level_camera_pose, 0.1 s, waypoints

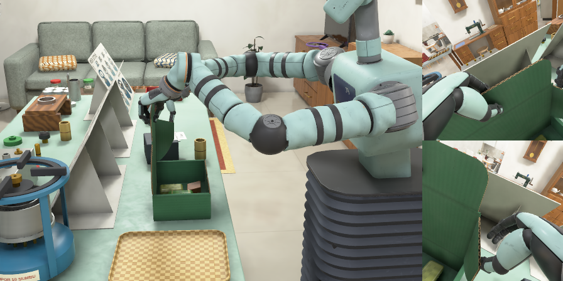R -157 502 1459, -7 91 -42, -100 -9 -3, 34, tips 11 15 104, 18 61 105, 3 61 105. L -163 432 1310, -4 93 37, 100 1 7, 0, tips 13 -34 104, 18 -43 105, 2 -43 105. Base. Camera 1468, 0 35 94, 100 0 0
R461625615493591458400491497034t500500500i500500500m500500500 L459608578496593537600501507000t500500500i500500500m500500500 B500500500

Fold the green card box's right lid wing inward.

R462625611496590457400493496044t503491500i500504500m500504500 L459610578497593537600500507001t504469483i498518490m503511494
